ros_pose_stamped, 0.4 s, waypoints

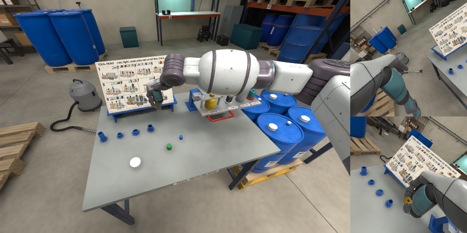R 746 -55 233, 4 2 -100, 93 37 5, 21, tips 22 37 153, 33 79 154, 8 78 154. L 636 544 434, 1 0 -100, -100 -1 -1, 119, tips 21 14 152, 30 -130 154, 6 -130 154. Base. Head -14 44. Camera 219 -20 647, 70 -18 -69, -24 -97 0
right_pose: {position: {x: 0.7459, y: -0.0554, z: 0.2331}, orientation: {x: 0.560, y: 0.828, z: 0.021, w: 0.010}}
right_gripper: {position: 0.0208}
right_thumb: {thumb_x: 0.0222, thumb_y: 0.0373, thumb_z: 0.1529}
right_index: {index_x: 0.0335, index_y: 0.0789, index_z: 0.1544}
right_middle: {middle_x: 0.0083, middle_y: 0.0782, middle_z: 0.1540}
left_pose: {position: {x: 0.6355, y: 0.5440, z: 0.4340}, orientation: {x: -0.709, y: 0.705, z: -0.004, w: 0.001}}
left_gripper: {position: 0.1190}
left_thumb: {thumb_x: 0.0214, thumb_y: 0.0135, thumb_z: 0.1519}
left_index: {index_x: 0.0299, index_y: -0.1296, index_z: 0.1536}
left_middle: {middle_x: 0.0058, middle_y: -0.1301, middle_z: 0.1545}
base: {forward: 0.0000, left: 0.0000, turn_left: 0.000}
head: {pan: -0.246, tilt: 0.766}

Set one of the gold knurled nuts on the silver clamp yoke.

right_pose: {position: {x: 0.7429, y: -0.1953, z: 0.2717}, orientation: {x: 0.639, y: 0.769, z: 0.014, w: 0.009}}
right_gripper: {position: 0.0061}
right_thumb: {thumb_x: 0.0222, thumb_y: 0.0473, thumb_z: 0.1509}
right_index: {index_x: 0.0327, index_y: 0.0737, index_z: 0.1535}
right_middle: {middle_x: 0.0090, middle_y: 0.0737, middle_z: 0.1520}
left_pose: {position: {x: 0.6355, y: 0.5441, z: 0.4335}, orientation: {x: -0.709, y: 0.705, z: -0.003, w: 0.001}}
base: {forward: 0.0001, left: 0.0000, turn_left: 0.000}
